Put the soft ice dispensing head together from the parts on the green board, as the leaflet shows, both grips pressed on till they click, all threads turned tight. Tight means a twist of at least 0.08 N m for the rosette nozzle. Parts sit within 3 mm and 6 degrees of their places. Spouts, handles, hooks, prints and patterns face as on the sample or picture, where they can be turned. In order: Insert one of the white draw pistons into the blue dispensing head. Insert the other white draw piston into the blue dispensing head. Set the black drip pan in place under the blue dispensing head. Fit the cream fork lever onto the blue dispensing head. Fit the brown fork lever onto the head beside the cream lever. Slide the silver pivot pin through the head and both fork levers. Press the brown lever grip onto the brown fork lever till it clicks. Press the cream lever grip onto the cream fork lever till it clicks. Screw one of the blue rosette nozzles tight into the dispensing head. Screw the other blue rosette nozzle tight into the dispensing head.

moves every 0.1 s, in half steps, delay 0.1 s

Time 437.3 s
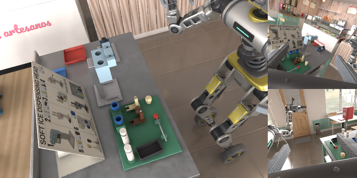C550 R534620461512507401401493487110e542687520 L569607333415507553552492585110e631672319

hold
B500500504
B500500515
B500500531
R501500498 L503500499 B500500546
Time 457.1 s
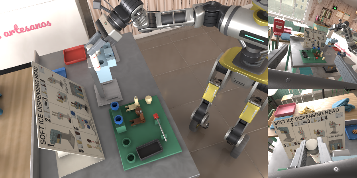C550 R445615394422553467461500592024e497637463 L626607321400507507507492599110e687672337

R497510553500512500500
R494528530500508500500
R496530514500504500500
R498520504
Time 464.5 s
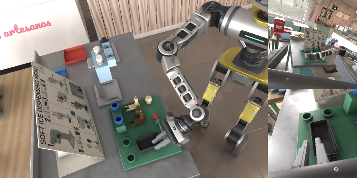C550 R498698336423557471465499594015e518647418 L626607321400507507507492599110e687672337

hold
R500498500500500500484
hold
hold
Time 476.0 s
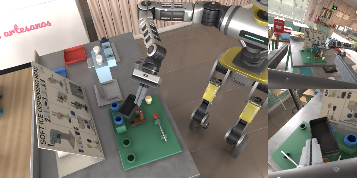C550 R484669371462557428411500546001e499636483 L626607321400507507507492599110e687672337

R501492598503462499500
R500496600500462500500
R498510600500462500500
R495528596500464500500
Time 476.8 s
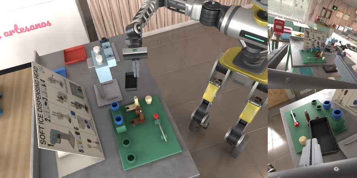C550 R482676411503557418400500497001e517640519 L626607321400507507507492599110e687672337

R473578556502474501500
R462564547500476500500
R448542534500480500500
R439522519499486502500
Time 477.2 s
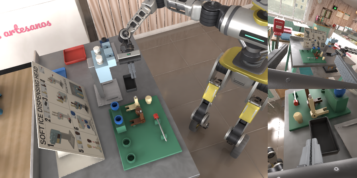C550 R477692424518558420402501478001e515641517 L626607321400507507507492599110e687672337

R448518504
R463520495502498501500
R482514496
R494504499500500500500
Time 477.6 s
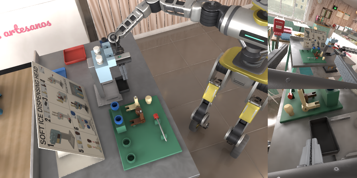C550 R466697426524558422404500471001e509641508 L626607321400507507507492599110e687672337

hold
hold
R489502495499500502500
R480504491
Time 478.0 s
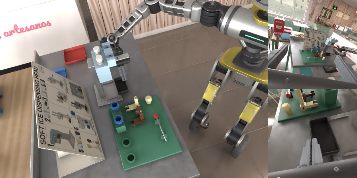C550 R465698426524558422404500471001e508641507 L626607321400507507507492599110e687672337

R474506491
R471504492
R467502490
R466500487
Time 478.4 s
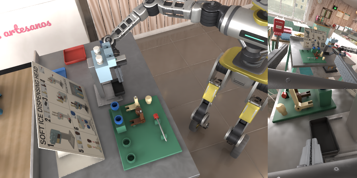C550 R460699424523558422404500471001e505642502 L626607321400507507507492599110e687672337

R468500488
R469500491
R473502493
R479504493
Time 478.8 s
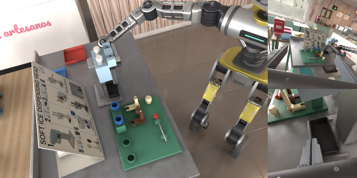C550 R453699422523558422404499471001e502644494 L626607321400507507507492599110e687672337

hold
R498502499500500500512
hold
hold
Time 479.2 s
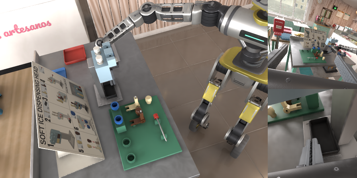C550 R450699421523558422404499471013e501645491 L626607321400507507507492599110e687672337

hold
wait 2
R492486518
R486470537499500502520
R497462542499504502500
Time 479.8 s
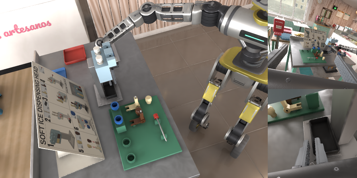C550 R450698422523558422404500471013e501644491 L626607321400507507507492599110e687672337

R513462534500508500500
R538466519501512498500
R558470501501518498500
R575468493502524501500
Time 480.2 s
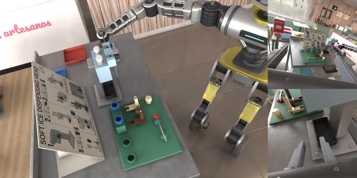C550 R453691429519558421403499476033e505641503 L626607321400507507507492599110e687672337

R586462492502526501500
R593462488501530498500
R590466483501534498500
R578472477501536498500e554500545
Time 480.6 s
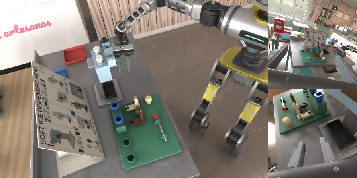C550 R469683428502559419400499496033e519640522 L626607321400507507507492599110e687672337

R561480470501536498500
R539490465501536498500
R520498463501534498500
R510502461499534497500
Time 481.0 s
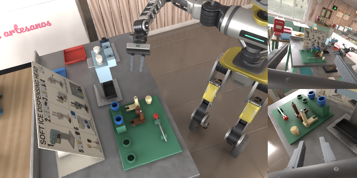C550 R482679422481560422403499523033e527639528 L626607321400507507507492599110e687672337

R506504461499536497500
R502506460501536498500
R500504459500538500500
R501504457500540500500
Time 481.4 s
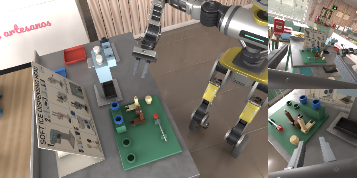C550 R484679413463560429411500546033e520639522 L626607321400507507506492599110e687672337

R503504458500540500500
R503504458500540500500
R502504460500540500500
R504504460501540498500e450508400
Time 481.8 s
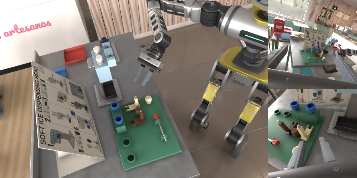C550 R485681404445560443428500569033e508641507 L626607321400507507506492599110e687672337

R506506461501540498500e457504392
R506506461501540498500e467506390
R505506463502538501500e476508394
R505506467502534501500e486504402
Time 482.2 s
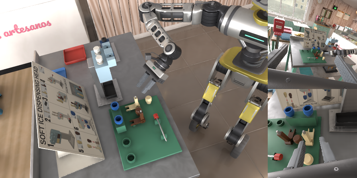C550 R486682396431561461451500587033e499642485 L626607321400507507506492599110e687672337

R506504476502526501500e494506428
R505500485501518498500e499504452
R501502492
hold
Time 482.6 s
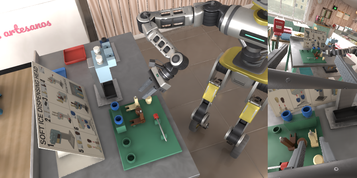C550 R487682390425561476469500595033e497643468 L626607321400507507506492599110e687672337

R500498500
hold
R498502499
R486512496
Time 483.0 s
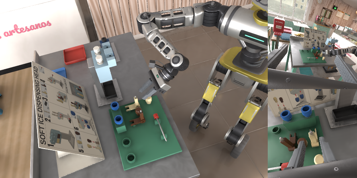C550 R487682390425562476470500595033e497643467 L626607321400507507507492599110e687672337

R475522493
R467526490500502500500
R467526490
R472524490
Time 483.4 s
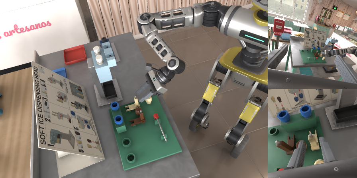C550 R483686389425562477470500596033e497645468 L626607321400507507507492599110e687672337

R478518495
R488510497
hold
hold
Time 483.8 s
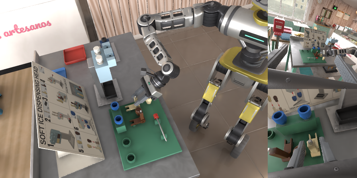C550 R478690387425562477470500596033e497646468 L626607321400507507507492599110e687672337

R500500500500500500466
hold
hold
hold
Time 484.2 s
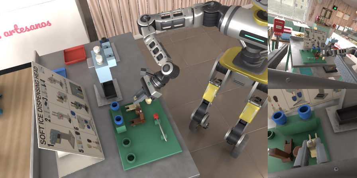C550 R478690387425562477470500596015e497646468 L626607321400507507507492599110e687672337

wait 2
R503478503
R506456507
R510440517500496500500
R513432530500494500500
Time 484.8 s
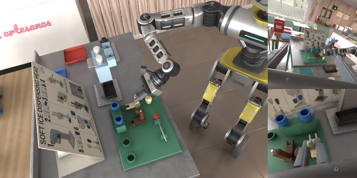C550 R479686388425562477470500596015e497645469 L626607321400507507507492599110e687672337

R519420541500494500500
R522414544500492500500e504462550 Le500498500
R521410546500492500500
R518408549500492500500
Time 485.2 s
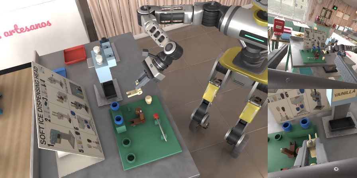C550 R482669396426562473465500594015e498638478 L626607321400507507507492599110e687672337

R509410550500490500500
R498410549500490500500
R483412549500490500500
R475416548500488500500
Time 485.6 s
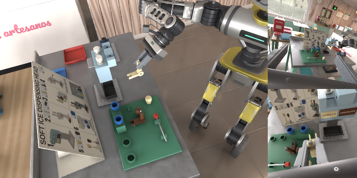C550 R485650406428562468459500591015e501633490 L626607321400507507507492599110e687672337

R473428543500490500500
R474444535500492500500
R473468523
R471486516499498502500
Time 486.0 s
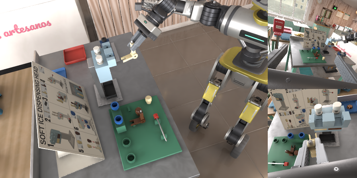C550 R479635415431562462452500588015e504632499 L626607321400507507507492599110e687672337

R482496507
hold
hold
hold
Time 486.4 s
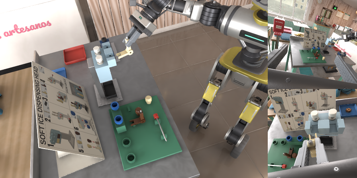C550 R476633417431561461451500587015e505632502 L626607321400507507507492599110e687672337

hold
R491500500
R483500499502500501500
R478500501
R480500500500504500500
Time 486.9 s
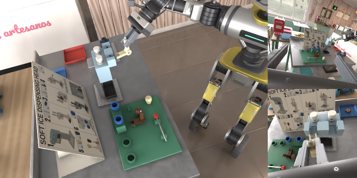C550 R473633417431562462451499587015e505632502 L626607321400507507507492599110e687672337

R482498492500516500500
R481498483500526500500e482482455
R474500480500524500500
R469500480500516500500
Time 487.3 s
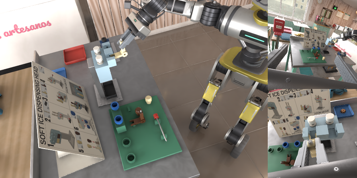C550 R469633415427562471463499593015e503631496 L626607321400507507506492599110e687672337

R466502483
R470500485499502502500
R478498490497502501500
R488498497
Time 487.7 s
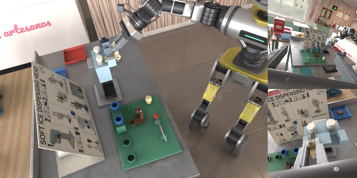C550 R462633412425562476468499595015e501629491 L626607321400507507507492599110e687672337

R496500498500502500500
R498500499
R500500500500500500500
R500500500
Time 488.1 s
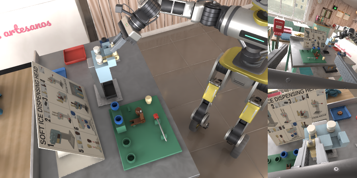C550 R461633411425562477470499595015e501629490 L626607321400507507506492599110e687672337

hold
hold
R496500500
R492500499500502500500
R490502498
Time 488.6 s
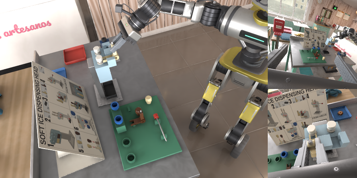C550 R461633412425562476469500595015e501629490 L626607321400507507507492599110e687672337

R490502498
R486502496
R485500495
R485500495
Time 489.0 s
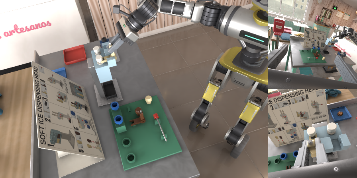C550 R458633411425562477470500595015e501630489 L626607321400507507507492599110e687672337

R486500496
hold
hold
hold
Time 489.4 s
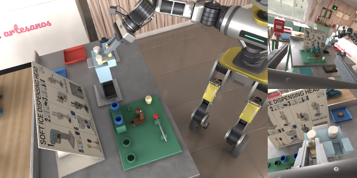C550 R456633410425562477470500595015e500630488 L626607321400507507507492599110e687672337

R500500500500500500513
hold
hold
hold
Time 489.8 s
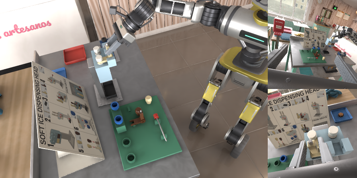C550 R456633410425561477470500595028e500630488 L626607321400507507507492599110e687672337

R510490502
R529476508
R548476514500500500506
R561492520
R559518510
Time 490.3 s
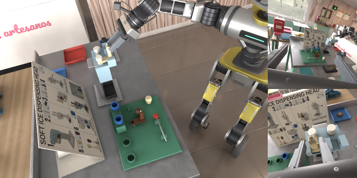C550 R461630412425561476470500595034e501629489 L626607321400507507507492599110e687672337

R550544489
R542566464
R538576442e488506462
R536580433
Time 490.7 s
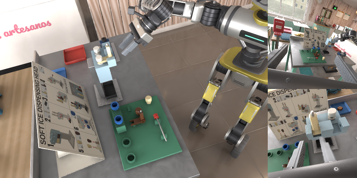C550 R473637410425561477470500595034e500630488 L626607321400507507507492599110e687672337

R537580429
R537580429
R537580429
R537580431
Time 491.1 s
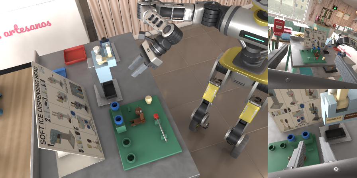C550 R480654395425561477470499595034e498633475 L626607321400507507506492599110e687672337

R537580431
R537578431
R536576433e511526424
R531564444
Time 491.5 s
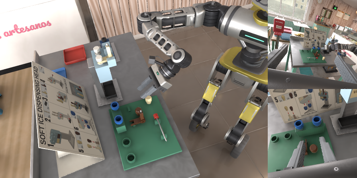C550 R488672380425562477470499595034e498639458 L626607321400507507506492599110e687672337

R522546459498500499500
R512528477
R504512491
R501502498
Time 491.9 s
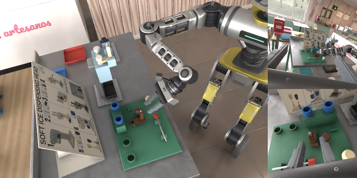C550 R493682371425562477470500596034e500644447 L626607321400507507506492599110e687672337

hold
hold
R488510497
R475520493
R465528489
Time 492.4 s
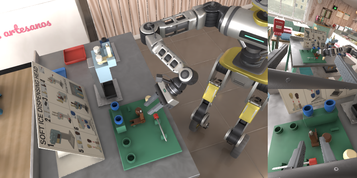C550 R492683370425562476470500595034e500644447 L626607321400507507507492599110e687672337

R465528489
R471524492
R476518494500502500500
R486510496
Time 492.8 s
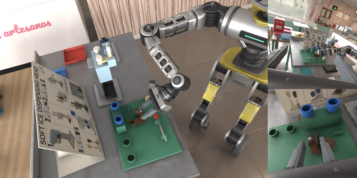C550 R485689368425562477470500595034e500646448 L626607321400507507507492599110e687672337

hold
hold
R500500500500500500466
hold
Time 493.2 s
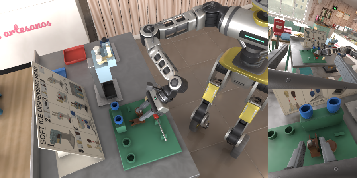C550 R484690368425562477471500596034e501647448 L626607321400507507507492599110e687672337

hold
hold
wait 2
R502478501
R502456501
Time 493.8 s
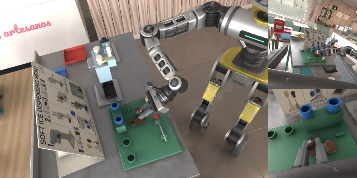C550 R484690368425562477471500596015e501647448 L626607321400507507507492599110e687672337

R499442506500498500500
R495442515
R492444538500496500500
R490446559500494500500
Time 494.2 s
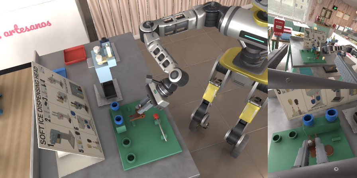C550 R484680370425562477470500595015e500643450 L626607321400507507507492599110e687672337

R487442575500494500500e488472584
R488436584500492500500e494466593
R487436586500492500500
R487438586500492500500
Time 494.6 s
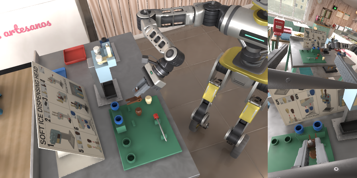C550 R481667384426562473465500594015e497636467 L626607321400507507507492599110e687672337

R487434586500492500500
R486434588502492501500
R486436588502492501500
R487436586500492500500
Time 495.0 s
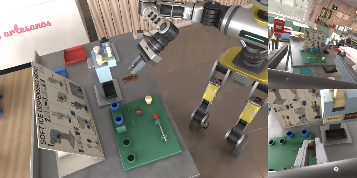C550 R478653403428562468460500591015e500634489 L626607321400507507507492599110e687672337

R487434586500492500500
R486436583500492500500
R487444575500494500500
R486456562500496500500
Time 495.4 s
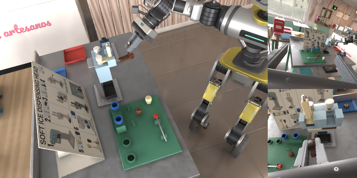C550 R476639421430562464454500589015e508634507 L626607321400507507507492599110e687672337

R480472541500496500500
R475488522
R481496509
R492500503
